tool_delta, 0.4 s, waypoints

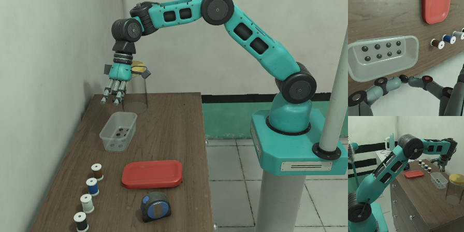R -195 516 917, -18 89 -43, -11 -45 -89, 9, tips 0 -14 108, 19 83 112, 0 9 109, -19 82 112. Camera 1607, -2 53 85, 100 3 0

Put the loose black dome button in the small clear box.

R502499556500500500496t500501500i500500500m500498499r500499501
